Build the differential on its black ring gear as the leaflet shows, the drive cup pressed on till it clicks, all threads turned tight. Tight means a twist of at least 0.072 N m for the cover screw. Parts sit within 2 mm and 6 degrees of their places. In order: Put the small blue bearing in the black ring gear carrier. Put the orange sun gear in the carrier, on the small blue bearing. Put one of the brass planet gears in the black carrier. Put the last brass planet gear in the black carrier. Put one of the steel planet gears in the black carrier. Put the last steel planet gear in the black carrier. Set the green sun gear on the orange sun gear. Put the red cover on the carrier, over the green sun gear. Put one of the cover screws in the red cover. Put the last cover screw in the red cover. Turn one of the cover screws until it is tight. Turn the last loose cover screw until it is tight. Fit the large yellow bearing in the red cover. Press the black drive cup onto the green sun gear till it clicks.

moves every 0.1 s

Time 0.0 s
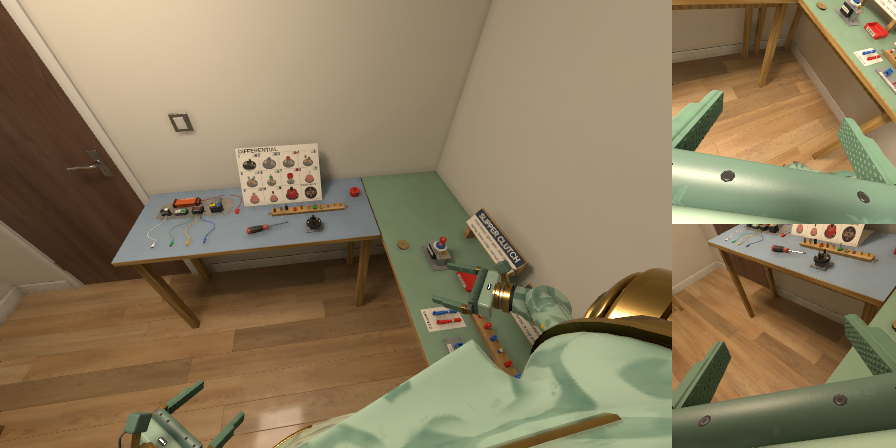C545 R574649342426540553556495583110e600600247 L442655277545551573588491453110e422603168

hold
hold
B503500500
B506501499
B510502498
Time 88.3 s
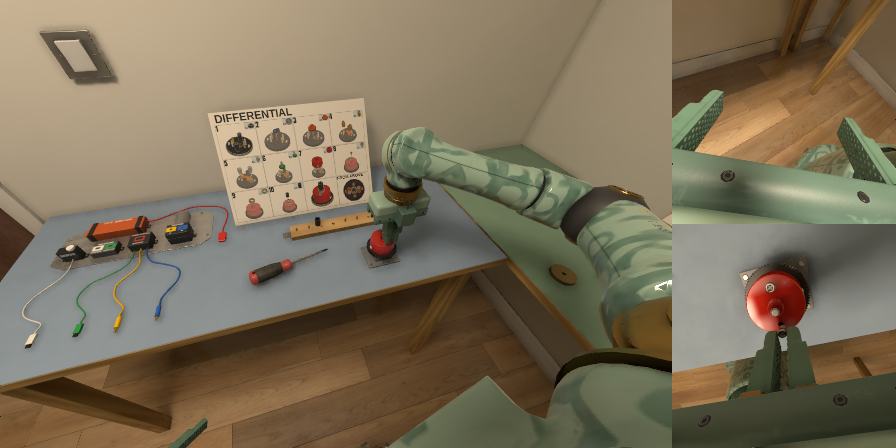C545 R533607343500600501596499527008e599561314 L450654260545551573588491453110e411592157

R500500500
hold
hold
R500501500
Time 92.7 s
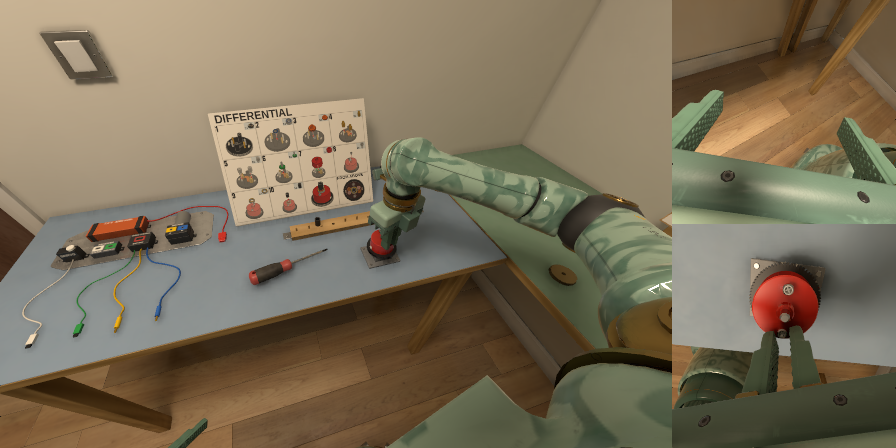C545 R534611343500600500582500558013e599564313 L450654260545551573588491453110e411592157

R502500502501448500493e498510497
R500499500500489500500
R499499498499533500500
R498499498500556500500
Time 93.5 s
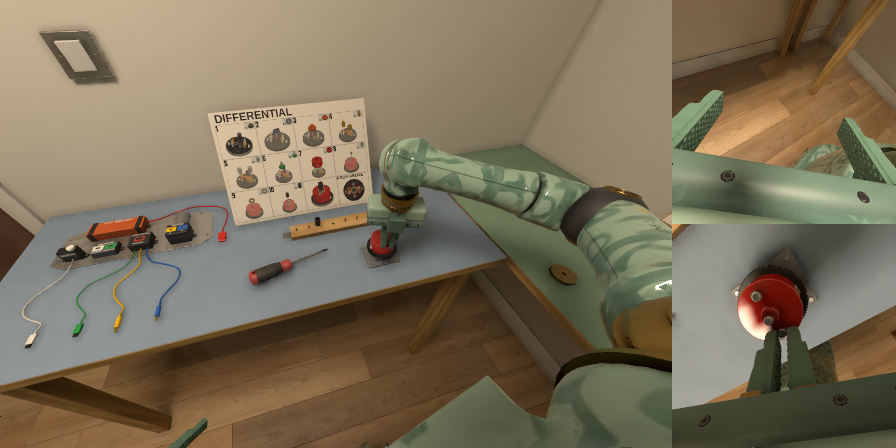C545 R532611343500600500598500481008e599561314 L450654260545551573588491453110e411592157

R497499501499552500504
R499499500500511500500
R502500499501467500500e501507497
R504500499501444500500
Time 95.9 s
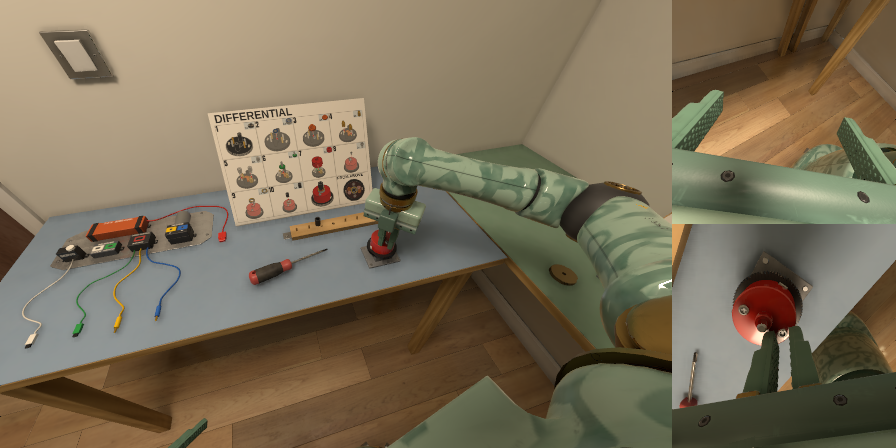C545 R532611343500600500593500463012e598560315 L450654260545551573588491453110e411592157

R504500499501440499500
R503499499501439499500e500509496
R503499500500439500500
R503500501500440500500
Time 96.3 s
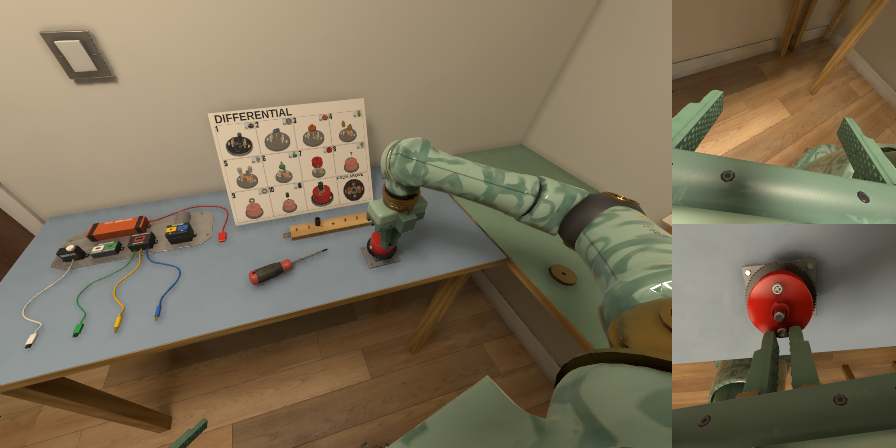C545 R534611343500600500588500548012e599563313 L450654260545551573588491453110e411592157

R503500502501440500500
R502500502501447500494
R500500500500488500500
R499500498499533500500
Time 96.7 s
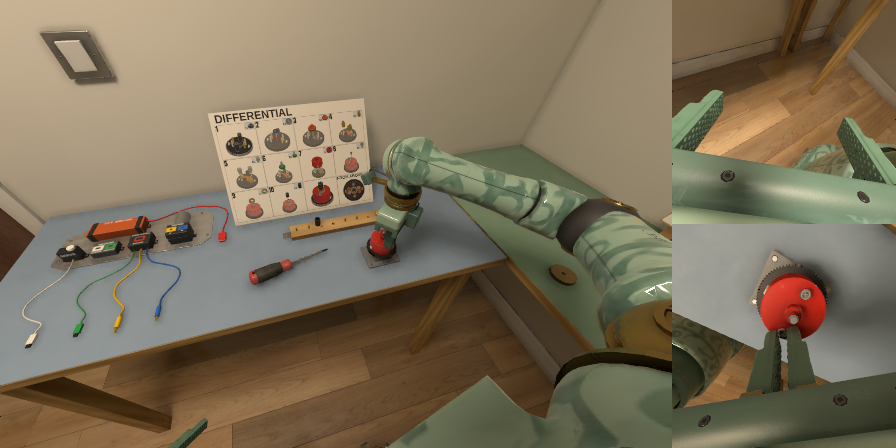C545 R534611344500600500554500584008e599565312 L450654260545551573588491453110e411592157

R498500498499556500500
R497500498500561500500e499495503
R497500499500561500500
R497500500499561500500
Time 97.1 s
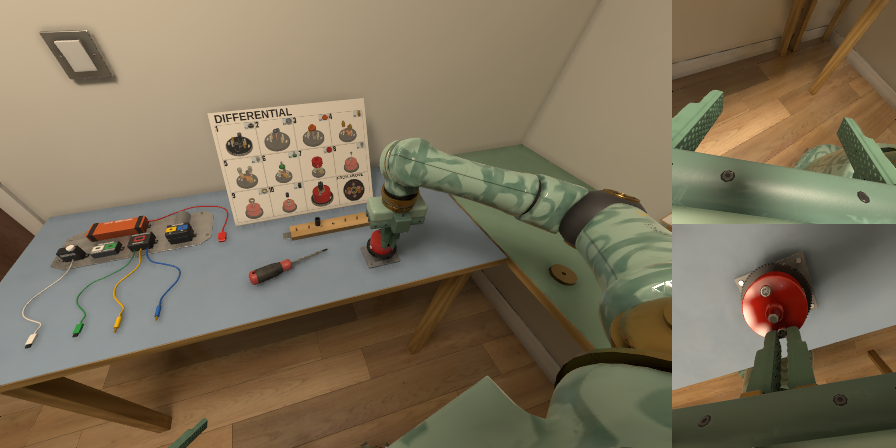C545 R533611343500600500600500504008e599562313 L450654260545551573588491453110e411592157

R497500500499561500500
R498500501500553500504
R500500500500511500500
R502499499500467500500
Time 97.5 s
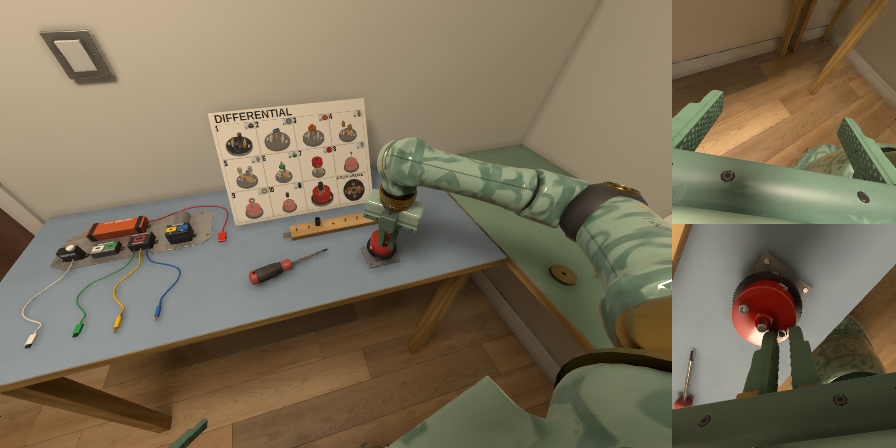C545 R532611343501600500593500463012e598560315 L450654260545551573588491453110e411592157

R503499499500444500500
R503499500501439500500
R503500500501439500500e501510495
R503500501500439500500
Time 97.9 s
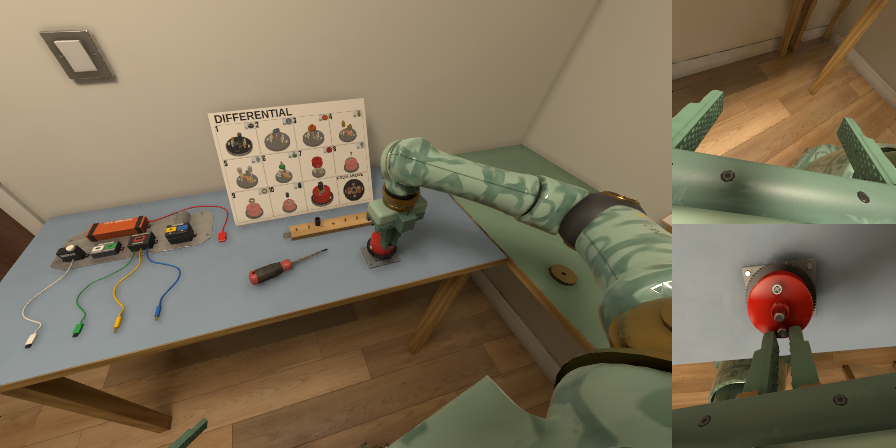C545 R533611343500600500592500538012e599563313 L450654260545551573588491453110e411592157

R503500502500439500500
R502500502501448500494
R500500500500489500500
R499500498500533500500
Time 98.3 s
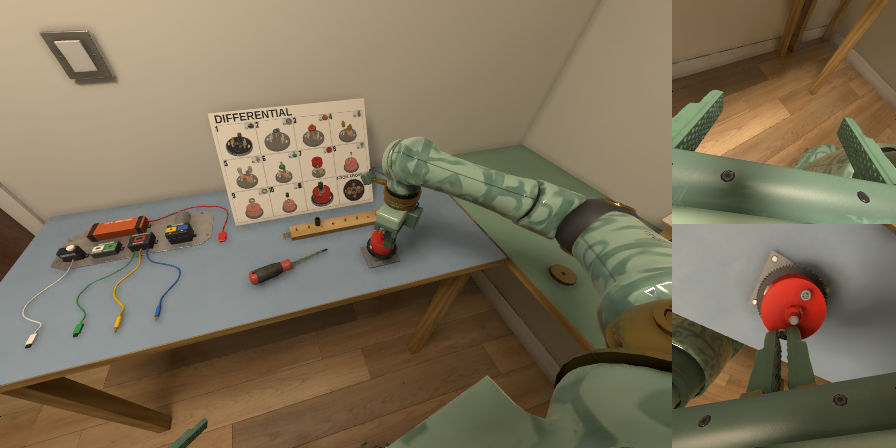C545 R534611344500600500561500579008e598565312 L450654260545551573588491453110e411592157

R498500498500556500500
R497500498499561500500
R497500499499561501500
R497500499500561500500
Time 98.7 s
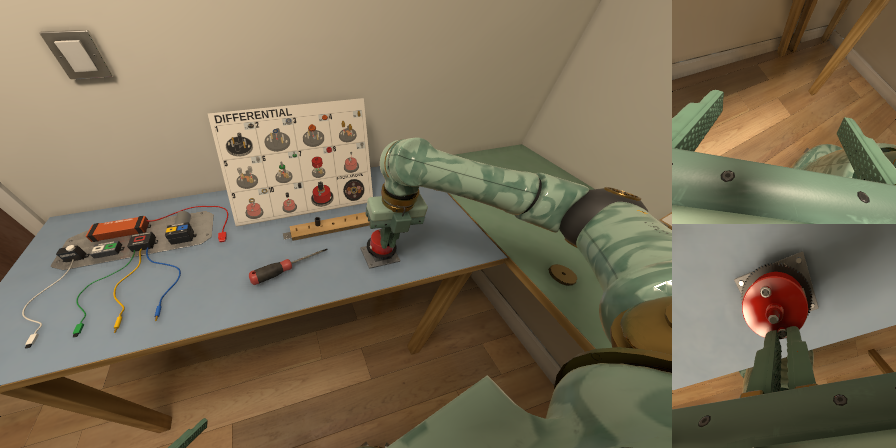C545 R533611343500600500599500515008e599561314 L450654260545551573588491453110e411592157

R497500500500561500500
R497499500499552500505e498498502
R500500500499511500500
R502500499500467500500
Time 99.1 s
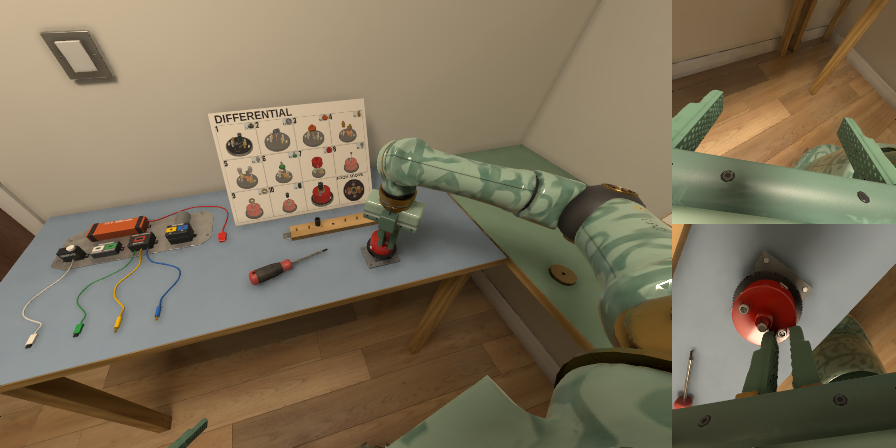C545 R532611343500600500593499463013e598561315 L450654260545551573588491453110e411592157

R503500499501444500500
R503499500501439500500
R503499501501439500500
R503499501500440500500
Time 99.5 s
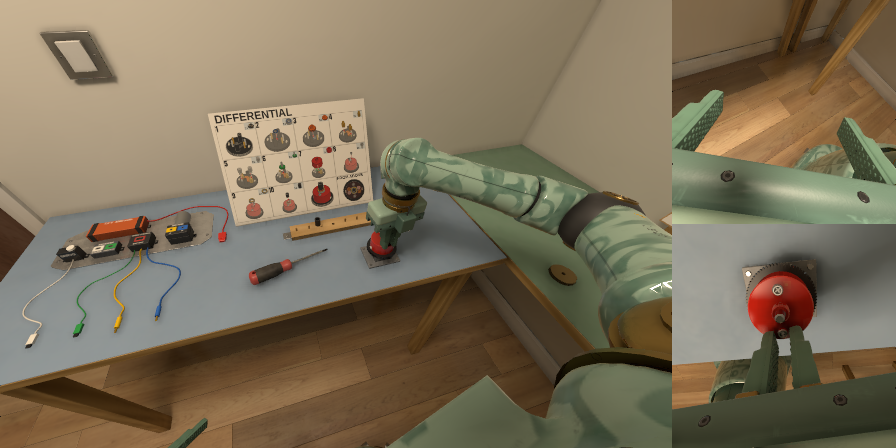C545 R533611343500600500588500548013e599563313 L450654260545551573588491453110e411592158

R503500501500440500500
R502500502501447500493
R501500500501488500500
R499500498500533500500
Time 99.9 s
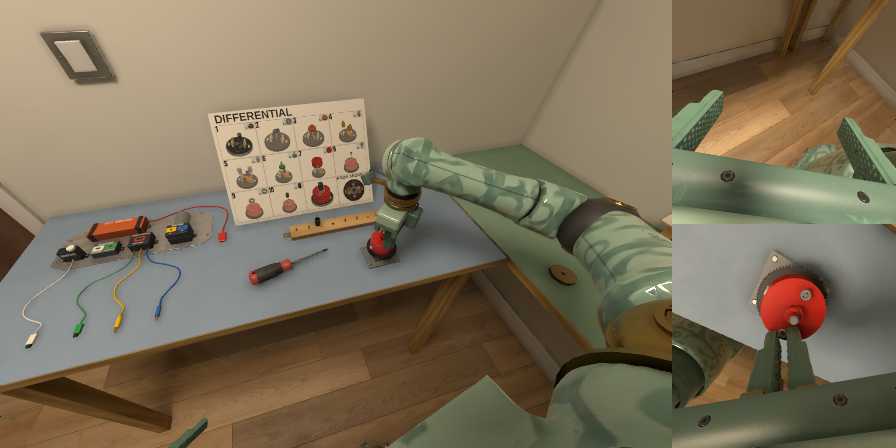C545 R534611344500600500554500584008e599565312 L450654260545551573588491453110e411592157

R498500498499556500500e500496503
R497499498499561500500
R497499499499561500500
R497499500500561501500
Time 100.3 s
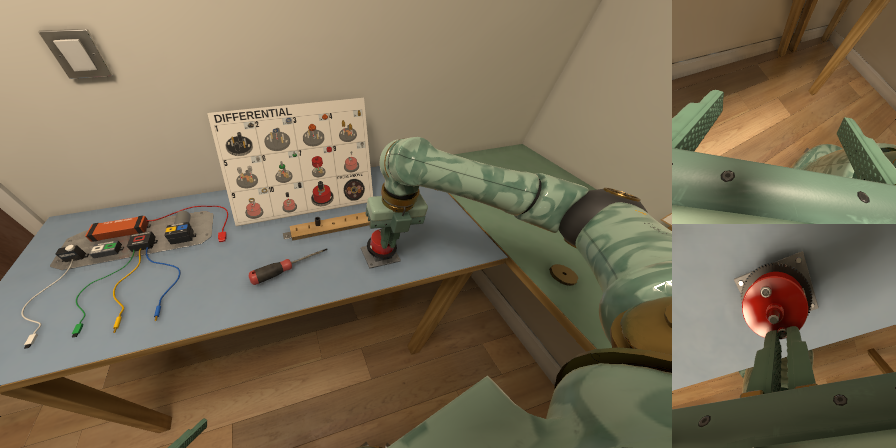C545 R533611343500600500599500514008e599562313 L450654260545551573588491453110e411592157

R497499500500561500500
R497500500500556500500
R498500501500536500500
R500499500500514500500
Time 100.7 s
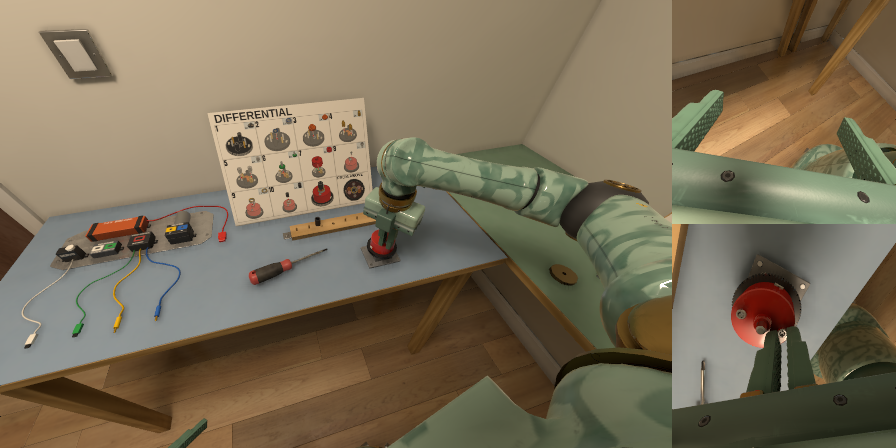C545 R532611343500600501582500443008e598559315 L450654260545551573588491453110e411592157

hold
hold
R501499499500475500505
R503499499500450500500
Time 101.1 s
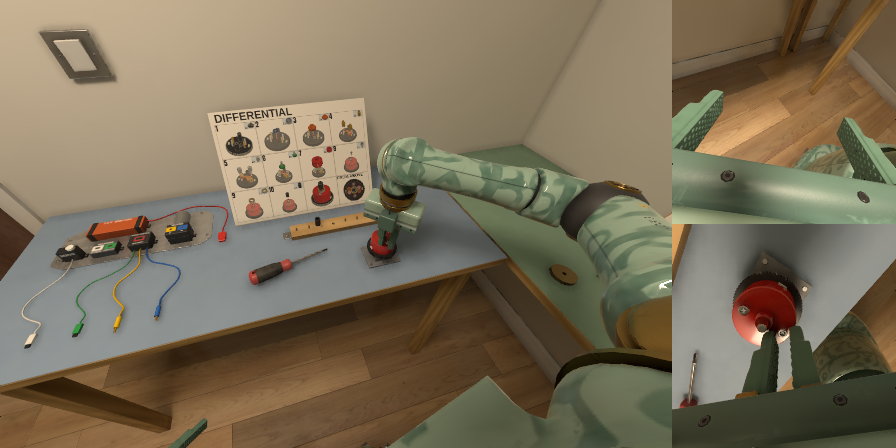C545 R532611343500600500593500462013e598559315 L450654260545551573588491453110e411592157

R503500499500440500500
R503500500501440500500
R503500500501439500500e500510495
R504500501501439500500
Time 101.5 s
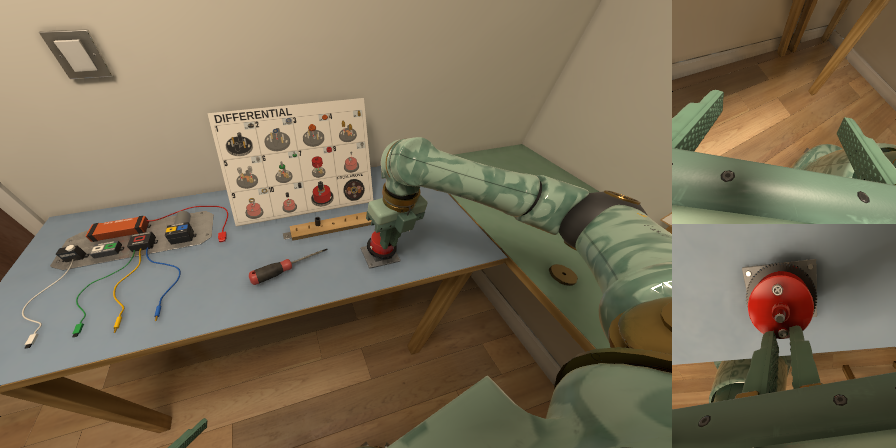C545 R533611343500600500588500548013e599563313 L450654260545551573588491453110e411592157

R503500502500439500500
R502500502500448500494
R500500500500489500500
R499500498500533500500
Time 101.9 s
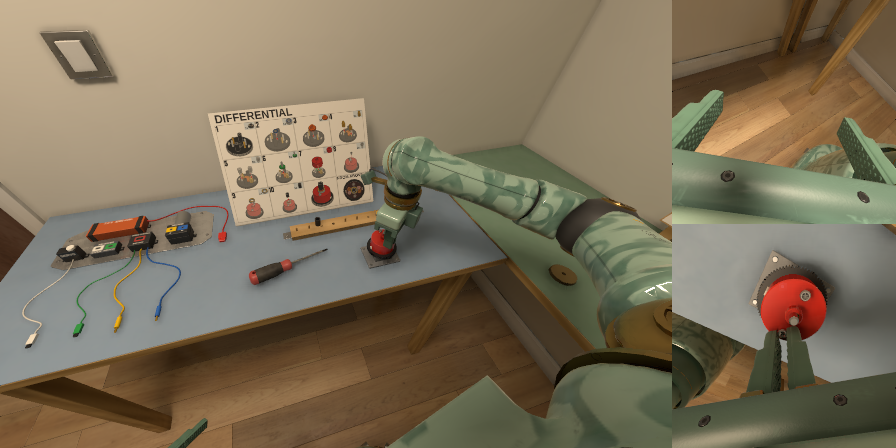C545 R534611344499600500561500579008e599565312 L450654260545551573588491453110e411592157

R498500497500556500500
R498500498499561500497
R497500498499561500500
R497500499499561500500
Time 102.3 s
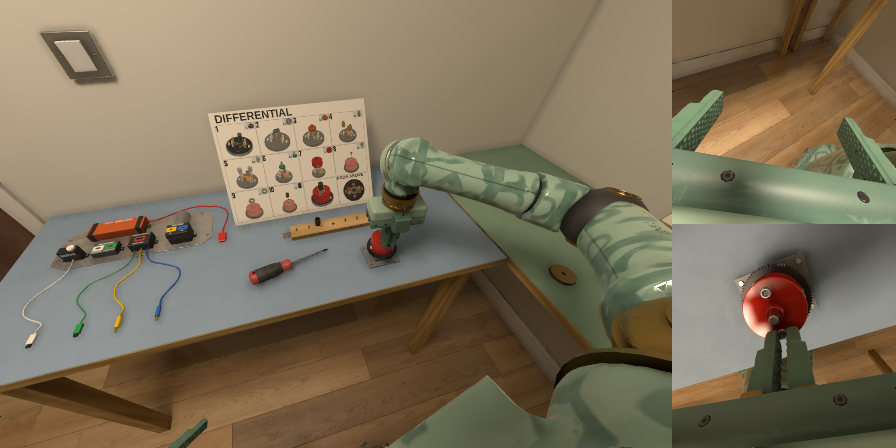C545 R533611343500600500600500503007e599561314 L450654260545551573588491453110e411592157

R497500500499561500500
R497500500499552500505e498498502
R499500500500511500500
R502500499501467500500
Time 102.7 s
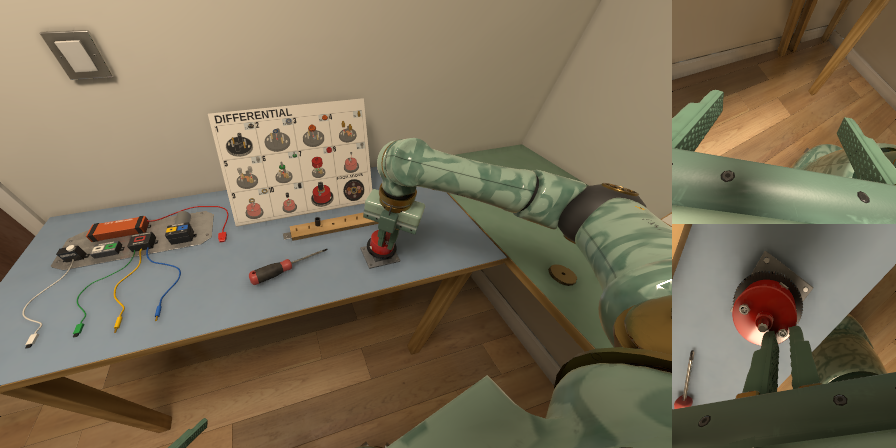C545 R532611343500600500593500463012e598560315 L450654260545551573588491453110e411592157

R503499499501444500500
R504499499500439500500
R503500501500439500500
R503500502501440500500
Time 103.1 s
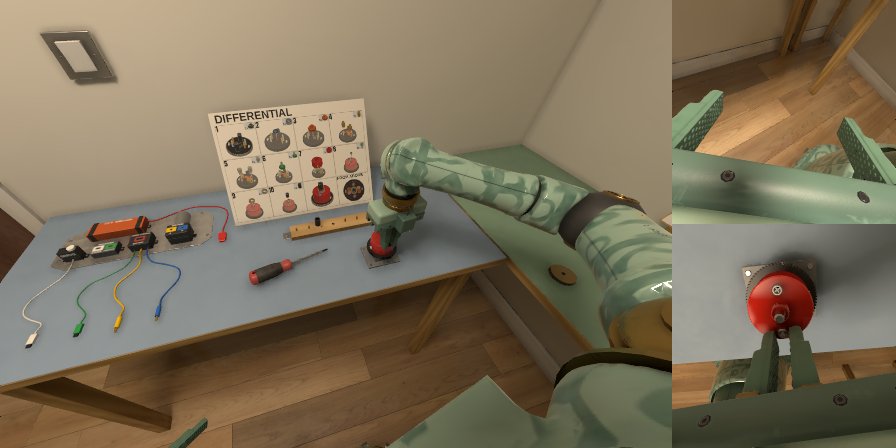C545 R533611343500600500588500548012e599563313 L450654260545551573588491453110e411592158

R503500502501440500500
R502499501501447500494
R500500500500488500500e499505499
R499500499500533500500
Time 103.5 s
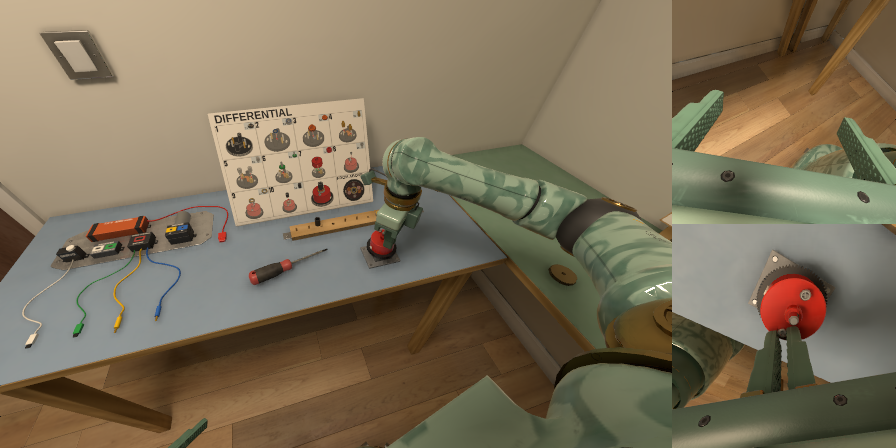C545 R534611344500600500554500584008e599565312 L450654260545551573588491453110e411592157

R498500498499556500500
R497500498499561500500
R497500499499561500500
R497500499500561500500
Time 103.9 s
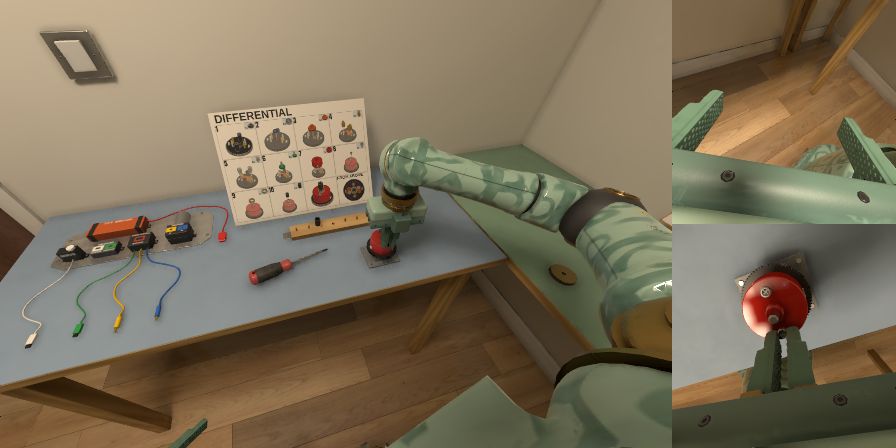C545 R533611343500600500600500504008e599562314 L450654260545551573588491453110e411592157

R497500500500561500500
R498500500500553500505
R500500500500512501500
R502500499500467500500
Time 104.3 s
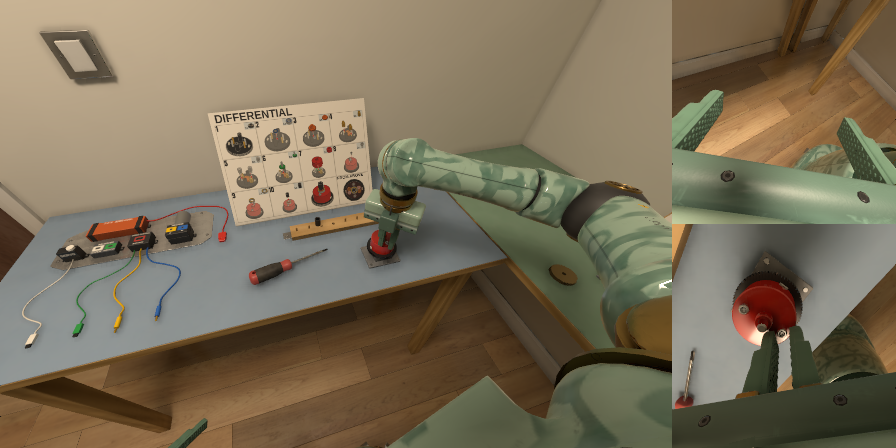C545 R532611343500600501593500463013e599559315 L450654260545551573588491453110e411592157

R503500499500444500500e501509496
R503499500500439500500
R503500500501439500500
R503499501501439500500
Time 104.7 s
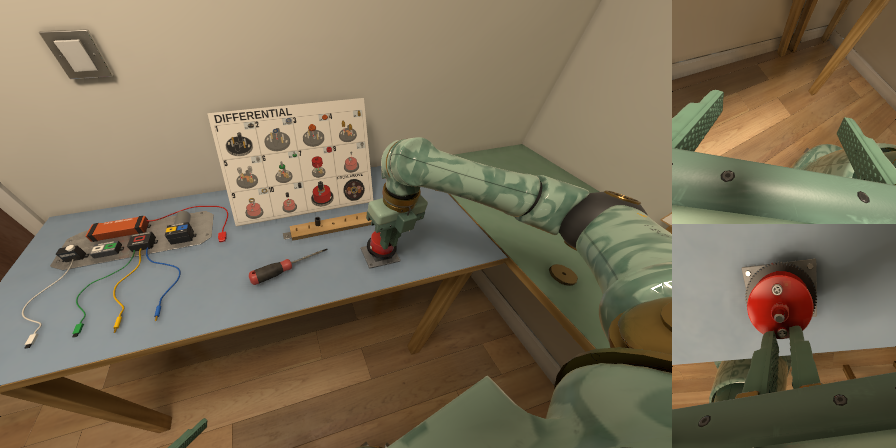C545 R533611343500600500588500548013e599563313 L450654260545551573588491453110e411592157

R503500502501439500500
R502500502500447500494
R500500500500489500500
R499499498500534500500
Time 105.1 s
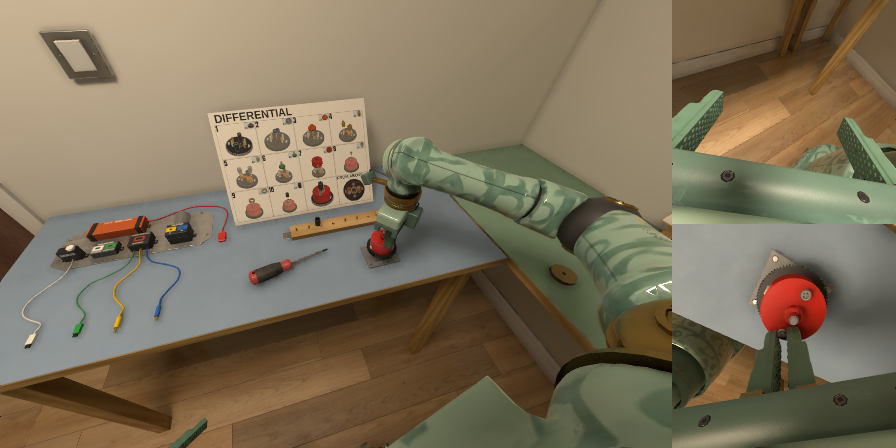C545 R534611343499600500561500579008e599564312 L450654260545551573588491453110e411592157

R498499498500556500500
R497499498500561500497e499495503
R497499499499561500504
R497499499499560500500
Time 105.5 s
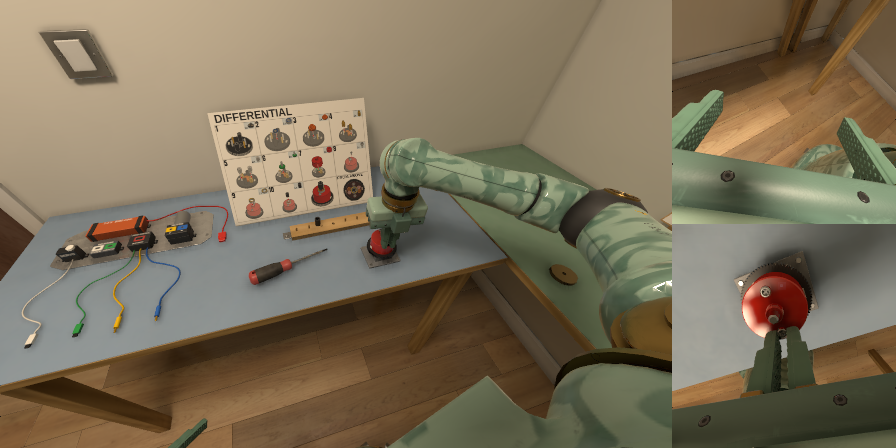C545 R533611343500600500600500503008e599562313 L450654260545551573588491453110e411592157

R497499500499560500500
R497499501500557500500
R498499501500537500500
R500499500
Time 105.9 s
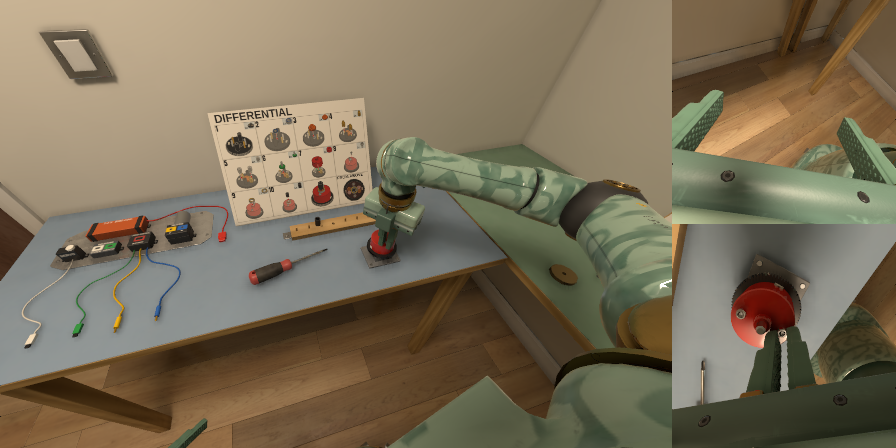C545 R532611343500600500581500442008e598559315 L450654260545551573588491453110e411592157

hold
hold
hold
R501499499500476500510
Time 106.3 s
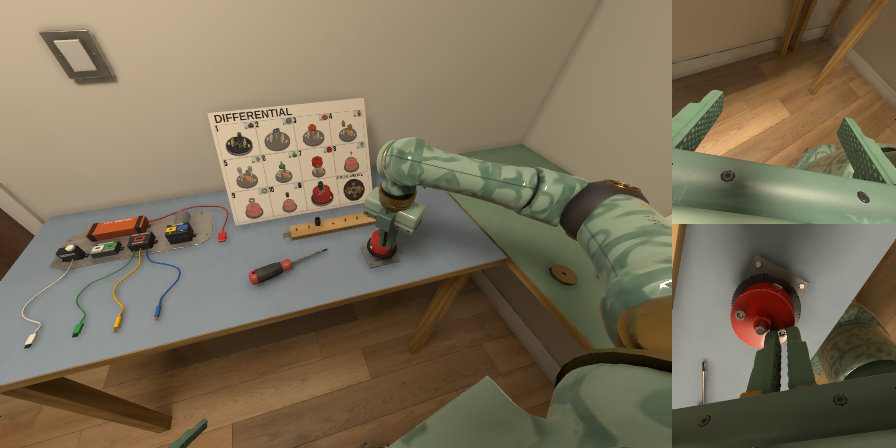C545 R532611343500600500583500445008e598559315 L450654260545551573588491453110e411592157

R503499499501451500504
R503499499501440500500
R503499500501439500500
R503500500500439500500e501510495
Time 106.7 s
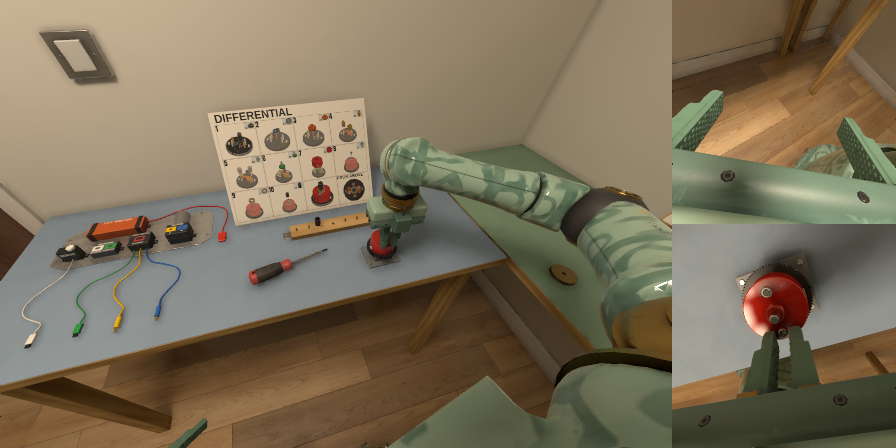C545 R533611343500600500596500528012e599561314 L450654260545551573588491453110e411592157

R504500501500440500500
R503500502501440500500
R502500502501447500494
R500500500500488500500
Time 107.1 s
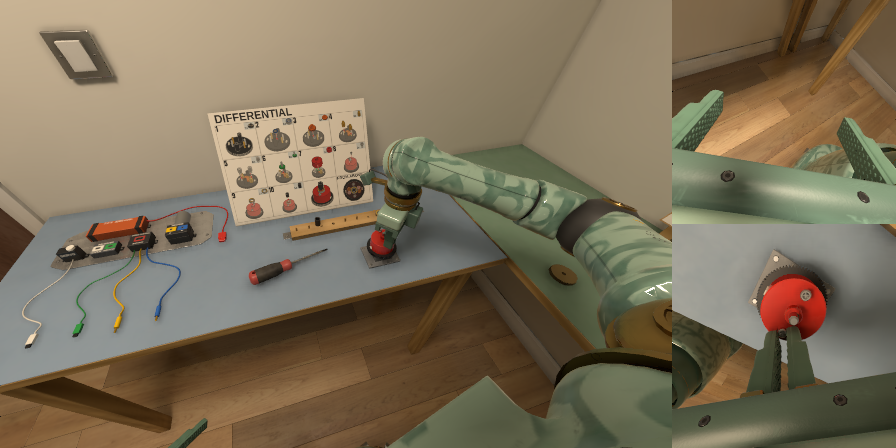C545 R534611344500600500550500587008e599565312 L450654260545551573588491453110e411592157

R499500498500534500500
R498500497500557500500
R497500498499560500500
R497500499499561500500
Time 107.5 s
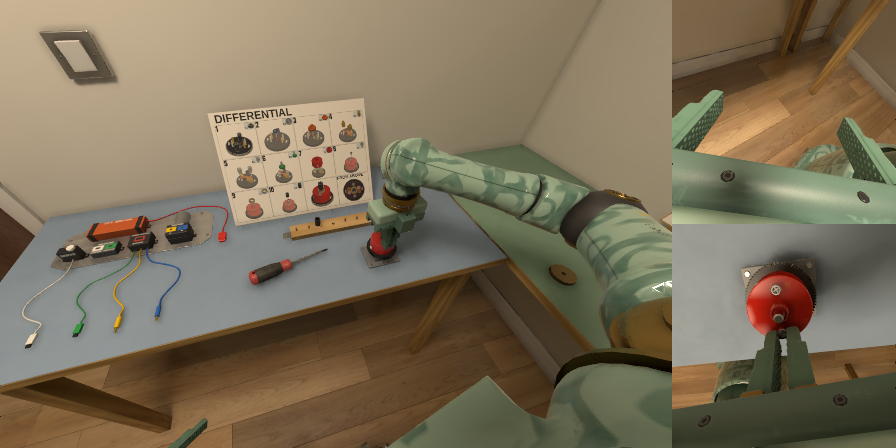C545 R533611343500600500597500526008e599562313 L450654260545551573588491453110e411592157

R497500500499561500500
R497500500500561500500
R497500501500553500505
R500500500500511500500e499502500
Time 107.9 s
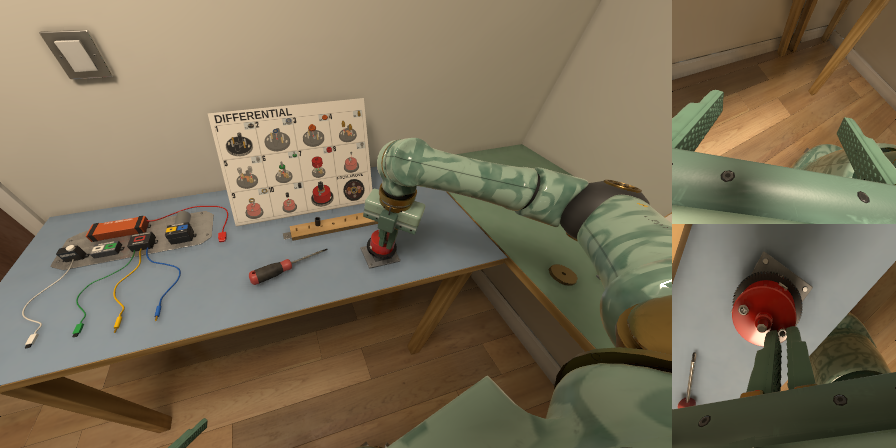C545 R532611343500600501587500451013e598559315 L450654260545551573588491453110e411592157

R502500499500466500500
R503500499500444500500
R503499500500440500500
R503499501501439500500
